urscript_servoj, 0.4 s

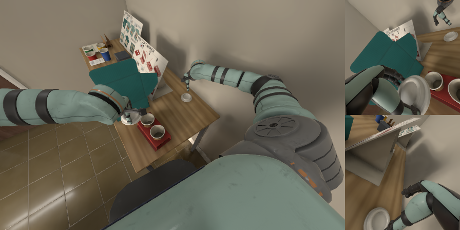R joints 41 65 -48 87 62 -63 71, 552 -400 935, 0 1 -100, 96 -27 0, 79, tips 13 -7 104, 17 84 106, 3 86 105. L joints 94 37 -83 124 84 -100 130, 384 -13 1073, 0 0 -100, -98 21 0, 57, tips 13 -2 105, 19 -72 106, 2 -71 105. Torso joints 337. Base. Head -28 54. Camera 79 -36 1455, 48 -27 -83, -47 -88 2
servoj([0.7166, 1.1427, -0.8385, 1.5207, 1.0805, -1.1068, 1.2389]) # right
rq_move(3) # right
set_thumb([0.013, -0.007, 0.104]) # right
set_index([0.017, 0.084, 0.106]) # right
set_middle([0.003, 0.086, 0.105]) # right
servoj([1.6350, 0.6475, -1.4538, 2.1699, 1.4637, -1.7422, 2.2733]) # left
rq_move(76) # left
set_thumb([0.013, -0.002, 0.105]) # left
set_index([0.019, -0.072, 0.106]) # left
set_middle([0.002, -0.071, 0.105]) # left
set_torso([0.337])
set_base([0.000, 0.000, 0.0000])
set_head([-0.4878, 0.9415])

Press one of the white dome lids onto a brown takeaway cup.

servoj([0.6539, 1.0139, -0.8584, 1.3409, 0.8961, -1.0014, 1.2940]) # right
rq_move(1) # right
set_thumb([0.013, -0.008, 0.105]) # right
set_index([0.017, 0.087, 0.105]) # right
servoj([1.5022, 0.4053, -1.5381, 2.0181, 1.2220, -1.6671, 2.2003]) # left
rq_move(123) # left
set_thumb([0.013, -0.014, 0.105]) # left
set_index([0.018, -0.064, 0.106]) # left
set_middle([0.003, -0.068, 0.105]) # left
set_base([0.000, 0.000, -0.0004])
set_head([-0.4859, 0.9411])
